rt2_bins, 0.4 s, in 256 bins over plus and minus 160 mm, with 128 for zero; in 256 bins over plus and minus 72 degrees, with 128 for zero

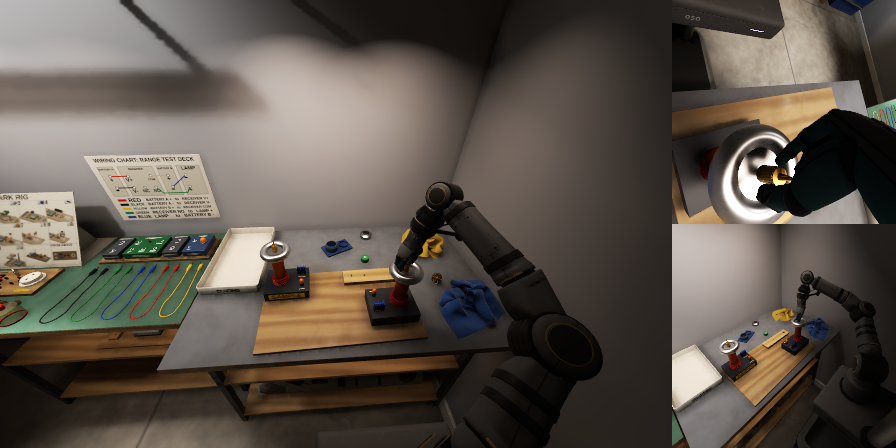R 469 -73 1063, 29 -18 -94, -44 85 -30, 12, tips 13 22 104, 13 57 105, 6 36 62. Base. Head -3 34. Camera 28 153 1511, 82 -5 -56, -6 -100 0

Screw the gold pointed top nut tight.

0 128 128 128 128 128 118 240 128 130 128 128 127 128 128 128 128 128 128 128 128 128
